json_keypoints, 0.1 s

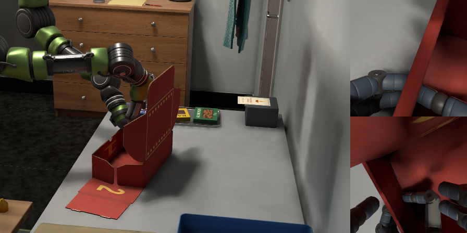R 520 -25 886, 11 7 -99, -51 -85 -12, 65, tips 0 -42 142, 12 41 143, -12 41 143. L 505 21 795, 58 9 -81, 10 -99 -4, 4, tips 0 11 130, 12 -8 128, -12 -12 134. Camera 769 -1384 1486, -11 92 -38, 99 14 3
{"right": {"points": [506.6, -33.8, 1005.1, 542.0, 11.4, 891.4, 498.1, -61.1, 880.9], "thumb": [0.0, -41.7, 141.8], "index": [11.5, 40.7, 142.5], "middle": [-11.5, 41.0, 142.8]}, "left": {"points": [435.4, 9.7, 892.9, 505.7, 8.7, 794.9, 503.3, 32.4, 795.9], "thumb": [0.0, 11.2, 129.6], "index": [11.5, -7.7, 128.5], "middle": [-11.5, -12.0, 133.5]}}

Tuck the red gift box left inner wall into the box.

{"right": {"points": [508.3, -35.4, 1004.7, 543.5, 10.6, 891.2, 498.8, -61.7, 880.4], "thumb": [0.0, -41.6, 141.7], "index": [11.5, 41.3, 142.4], "middle": [-11.5, 41.5, 143.0]}, "left": {"points": [436.1, 8.5, 891.7, 506.9, 12.0, 794.4, 504.1, 31.8, 795.1], "thumb": [0.0, 0.2, 124.6], "index": [11.5, 7.1, 115.0], "middle": [-11.5, -3.7, 130.9]}}
